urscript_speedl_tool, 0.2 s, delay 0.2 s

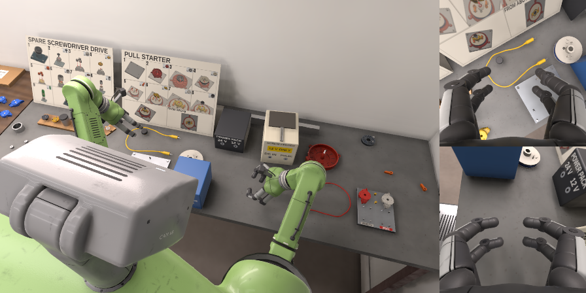R 104 922 548, -57 75 34, 30 -19 93, 36, tips 19 -29 132, 18 23 130, -18 24 130, -18 -24 130. L -353 831 764, 32 90 30, 69 0 -72, 75, tips 18 46 147, 18 -45 147, -18 -45 147, -18 45 147. Base. Camera 981, -1 79 62, 100 2 0

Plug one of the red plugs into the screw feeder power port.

speedl(in_tool([-0.153, 0.100, -0.121, 0.15, 0.30, 0.24]), a=5) # right
rq_move(185) # right
set_thumb([0.000, 0.000, 0.000]) # right
set_index([0.000, 0.011, 0.003]) # right
set_middle([0.000, 0.009, 0.003]) # right
set_ring([0.000, -0.009, 0.003]) # right
speedl(in_tool([0.000, 0.000, 0.000, 0.00, 0.00, 0.00]), a=5) # left
rq_move(101) # left
set_thumb([0.000, 0.000, 0.000]) # left
set_index([0.000, 0.000, 0.000]) # left
set_middle([0.000, 0.000, 0.000]) # left
set_ring([0.000, 0.000, 0.000]) # left
set_base([0.000, 0.000, 0.00])
